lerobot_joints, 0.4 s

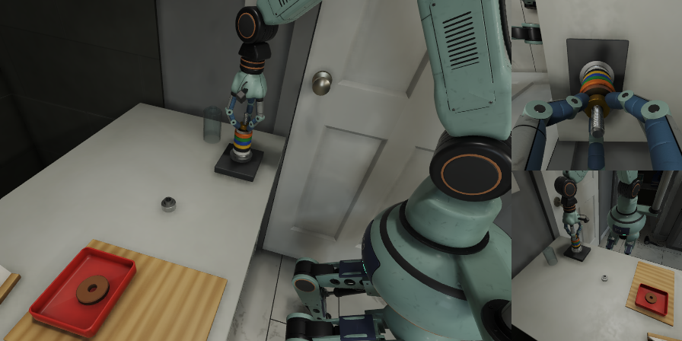R joints 22 18 103 6 49 3, 425 -178 147, 0 0 -100, 88 -48 0, 21, tips 0 -18 147, 17 10 146, -17 9 146. Torso joints 159. Base. Camera 283 487 521, 11 -78 -62, -96 -23 13
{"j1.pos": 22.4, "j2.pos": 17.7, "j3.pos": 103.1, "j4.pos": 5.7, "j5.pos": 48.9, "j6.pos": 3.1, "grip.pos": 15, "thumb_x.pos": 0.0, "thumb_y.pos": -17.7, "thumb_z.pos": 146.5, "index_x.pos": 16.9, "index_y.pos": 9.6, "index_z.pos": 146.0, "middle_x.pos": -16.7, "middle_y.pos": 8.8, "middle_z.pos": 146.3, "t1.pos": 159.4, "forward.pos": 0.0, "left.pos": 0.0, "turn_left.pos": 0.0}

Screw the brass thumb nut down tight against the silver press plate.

{"j1.pos": 22.4, "j2.pos": 17.8, "j3.pos": 102.8, "j4.pos": 6.0, "j5.pos": 49.3, "j6.pos": 54.3, "grip.pos": 5, "thumb_x.pos": 0.0, "thumb_y.pos": -3.7, "thumb_z.pos": 139.6, "index_x.pos": 1.4, "index_y.pos": 2.5, "index_z.pos": 138.2, "middle_x.pos": -1.1, "middle_y.pos": -0.7, "middle_z.pos": 137.9, "t1.pos": 159.4, "forward.pos": -0.1, "left.pos": 0.0, "turn_left.pos": 0.0}
